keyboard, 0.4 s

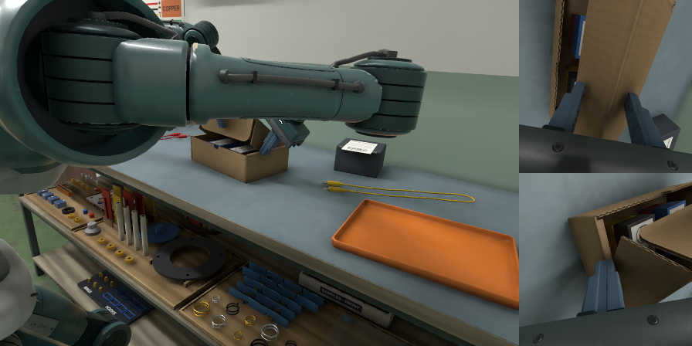R 26 226 788, -41 81 42, -57 -59 58, 0. L -73 165 867, 29 92 28, 65 -40 64, 47. Base. Camera 307, 1 34 94, 100 -4 0

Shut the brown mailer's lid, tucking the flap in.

L> a8 f21 s7 i3 l3 z4
